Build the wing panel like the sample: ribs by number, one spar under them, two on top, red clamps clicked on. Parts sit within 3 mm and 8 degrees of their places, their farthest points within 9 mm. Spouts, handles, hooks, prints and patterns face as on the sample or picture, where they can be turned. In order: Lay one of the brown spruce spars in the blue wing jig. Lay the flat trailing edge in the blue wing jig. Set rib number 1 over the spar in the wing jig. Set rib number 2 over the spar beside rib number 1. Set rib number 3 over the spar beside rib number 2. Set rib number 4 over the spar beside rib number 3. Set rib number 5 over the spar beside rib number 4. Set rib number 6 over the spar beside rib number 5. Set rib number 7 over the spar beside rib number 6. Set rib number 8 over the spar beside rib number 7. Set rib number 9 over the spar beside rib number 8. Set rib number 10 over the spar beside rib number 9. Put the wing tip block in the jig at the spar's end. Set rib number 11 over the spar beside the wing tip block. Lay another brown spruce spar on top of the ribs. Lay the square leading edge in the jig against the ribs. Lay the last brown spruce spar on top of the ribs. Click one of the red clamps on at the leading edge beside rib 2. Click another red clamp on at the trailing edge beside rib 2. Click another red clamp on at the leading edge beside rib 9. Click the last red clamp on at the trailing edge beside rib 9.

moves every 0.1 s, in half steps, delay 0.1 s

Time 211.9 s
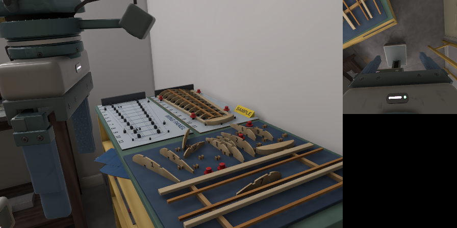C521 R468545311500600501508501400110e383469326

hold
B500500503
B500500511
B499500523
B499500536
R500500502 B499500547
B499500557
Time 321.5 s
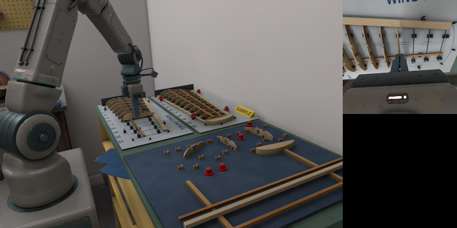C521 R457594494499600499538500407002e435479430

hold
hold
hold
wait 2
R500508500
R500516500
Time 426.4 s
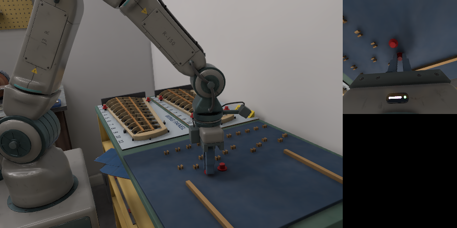C521 R515599395499600500509501400013e453477391

R481438521
R461444547
R441460570
R429478584500498500500
R426488586
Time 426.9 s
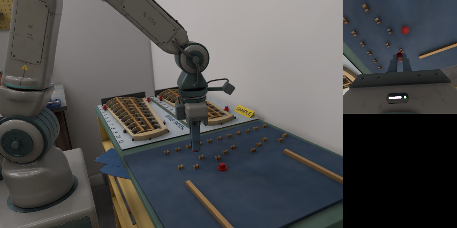C521 R506586405500600500509500400013e440472393

R426496586
R426500586500498502500
R426500586
R428500586502498500500
R428500588502498500500
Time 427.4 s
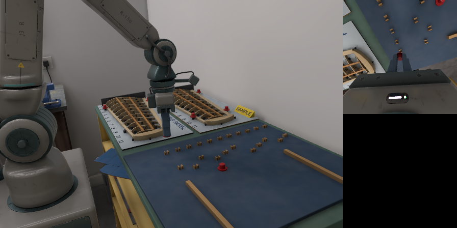C521 R486585427499600499511500401013e428469397

R426500588
R426500586500498500500
R426500586
R426502586502498500500
R428504586502498502500
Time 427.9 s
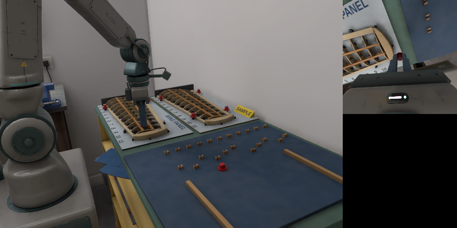C521 R468585449500600500512500401013e423468400

R428508586
R431514585500498500500
R439526572500498500500
R451534557
R473532534
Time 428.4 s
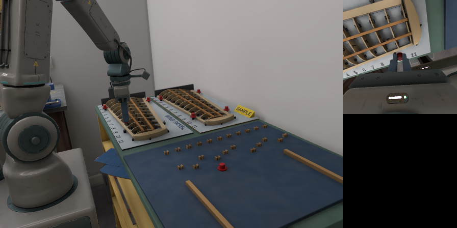C521 R452588468500600499514499401013e426470408

R488526514
R498516502
hold
hold
hold
hold
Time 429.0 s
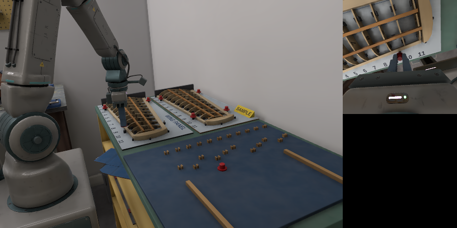C521 R448594472499600500514500401013e429472414

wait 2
R500508500
R500516500
R500518500
R500516500
R500518500
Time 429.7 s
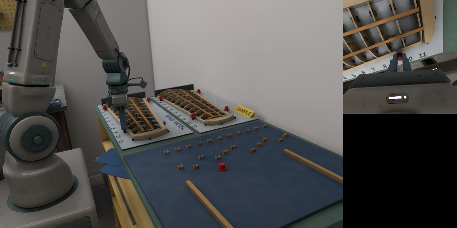C521 R448597472499600500514500401013e430472415

R500522500
R500526500
R500532500
R500534500
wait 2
R500520500
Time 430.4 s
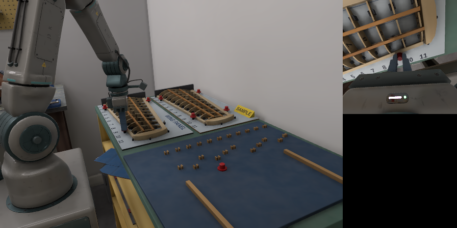C521 R448598472500600500514500401013e432473417

R500508500
R500502500
R500498500
R500496500
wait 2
R500496500500500500512
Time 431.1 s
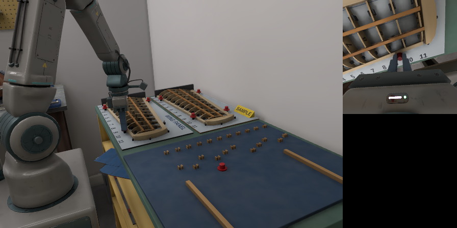C521 R448598472499600500514500401013e431473416

hold
hold
hold
R500494500
R500484498
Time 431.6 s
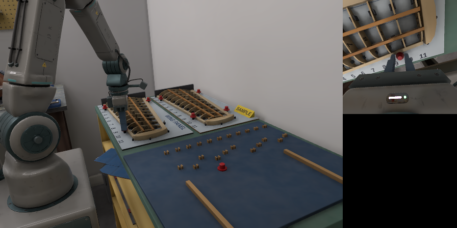C521 R448597472499600500514500401025e431473416

R507466493
R519450481
R538448461500498500500
R560460440
R576476427
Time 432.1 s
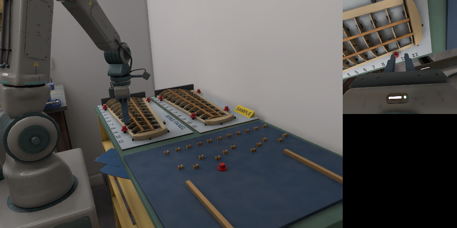C521 R453587467499600500515500401025e426470409

R581488421
R581494421500498500500
R581498421
R583500420
R581500421
